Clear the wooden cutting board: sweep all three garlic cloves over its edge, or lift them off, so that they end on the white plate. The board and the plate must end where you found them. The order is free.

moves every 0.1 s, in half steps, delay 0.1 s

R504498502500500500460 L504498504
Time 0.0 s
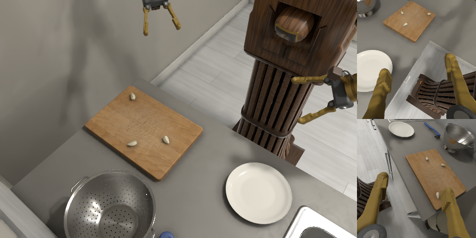C553 R484660463521558421403500475100e516564512 L577658382425562524497462592100e686584380

R492508500501500501460 L523492495
R475522491503502500460 L550484486
R454544478504502502461 L571476476
R434562466507504502500 L578474475
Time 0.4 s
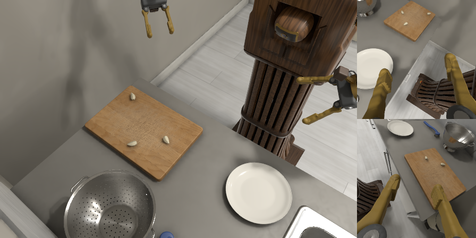C553 R481663462520559422403500475051e514565511 L582657380425562524497461592100e689585382

R422578459511504503500 L561480480
R415588454514506503500 L537490490
R413594453515506505500e431600416
R418596451514508506500e438606415
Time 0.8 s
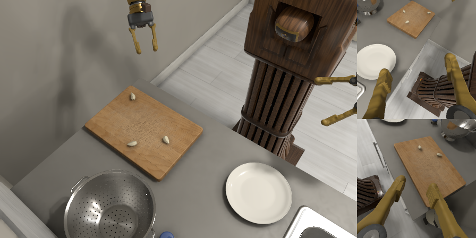C553 R465679453518565426403501477042e500579502 L591654377425562524497461592100e700586388

R428592453513508505500e447608418
R440586458510506504500e456606428
R454574466508504503500
R467562474506504503500
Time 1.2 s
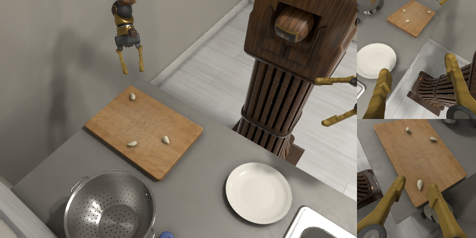C553 R454693446515570430402501480042e494590494 L591654377425562524497461592100e700586388

R482540484
R492520494
hold
L506496503
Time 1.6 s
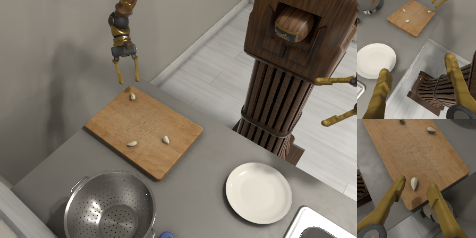C553 R450700443513571431402500481042e491599490 L591654377425562524497461592100e700586388

R503498503501500501500
hold
hold
hold
hold
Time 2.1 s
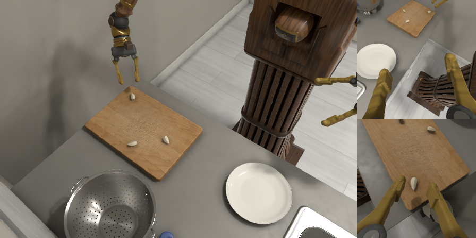C553 R450700443513572432402500481042e491599490 L591654377425562524497462592100e700586388

R504496507 L508496503500502500500e479512473
L510496504e479512473
R504496507 Le478510474
hold
hold
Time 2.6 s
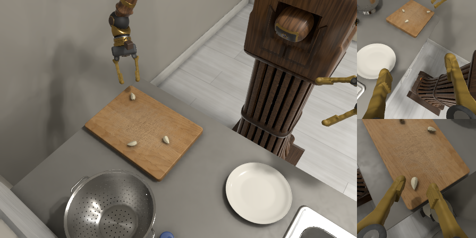C553 R451699443513572432402500481042e491598490 L591654377425562525498461592100e700587388

hold
hold
R504512490
R506530475500502500500
R508546465
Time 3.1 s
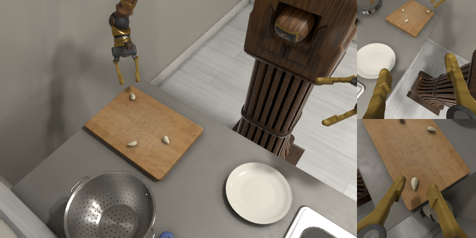C553 R451702441513572432402500481042e491600489 L591654377426562525498461592100e700587388

R508550468
R508548476 L506494503500500500500
R506542486 L506494503
R504530493
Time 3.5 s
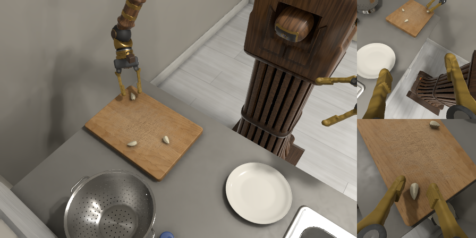C553 R452710436513572432402500482042e490606486 L591654377426562525498461592100e700587388

R503520497500502500470
R503510500
R503502500
hold
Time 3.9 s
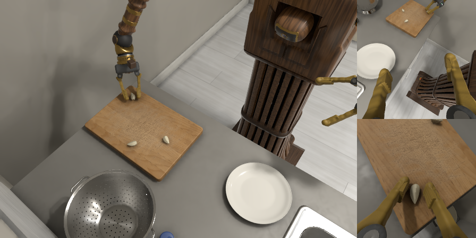C553 R452714435513572432402501483020e489610485 L591654377426562525498461592100e700587388

hold
hold
hold
R501484504
R503470503
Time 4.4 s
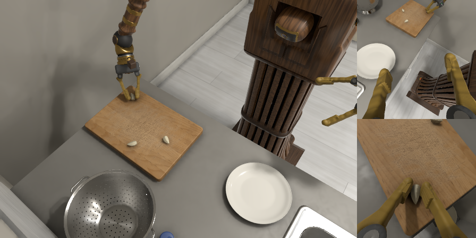C553 R452713434512572432402501483015e489610485 L591654377426562525498461592100e700587388

R508454500e513490473
R513448496
R517450492
R517458489
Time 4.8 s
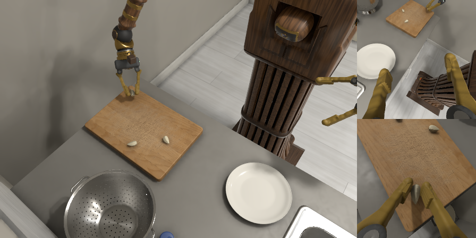C553 R453706433512572432401500483015e491604485 L591654377425562525498461592100e700587388

R514474495
hold
hold
hold
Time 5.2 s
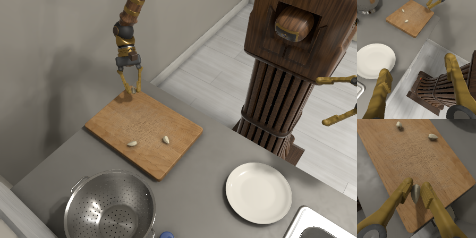C553 R455702432512572432402500483015e493599484 L591654377425562525498461592100e700587388

R520498486
R542496468499500501500
R566494445497498500500
R582494433496498501500e524508447
R594496422494496500500e528510440
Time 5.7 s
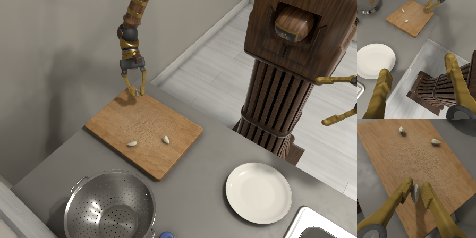C553 R461702427513571431402500482015e495597483 L591654377426562525498461592100e700587388

R600496416494496500500e528514437
R604496415493496498500e527518438
R602496416493496498500e528518440
R602496416493496498500e530524438
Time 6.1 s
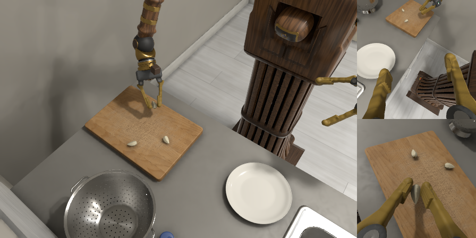C553 R477701412514569429402500480015e500595476 L591654377426562525498461592100e700587388

R604496415492494497500e533526436
R607496415492494497500e535530433
R607496415492494497500e538534430
R605494416492496497500e543534432
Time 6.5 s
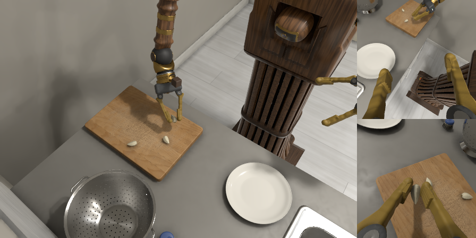C553 R495701396518566427403500477015e505595468 L591654377426562525498461592100e700587388

R605496416492496497500
R605496416492494497500
R607496415492494500500
R607494415492494500500
